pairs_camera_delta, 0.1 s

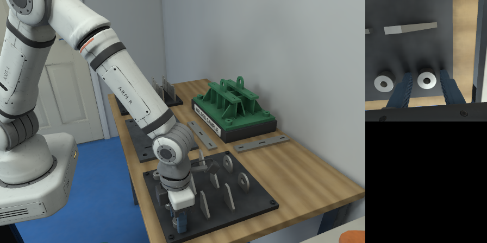R -11 241 627, 3 88 48, 35 44 -83, 42. Base. Camera 527, -3 -88 -48

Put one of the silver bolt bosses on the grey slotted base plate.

position x=+0 y=+0 z=-1 grip=-40
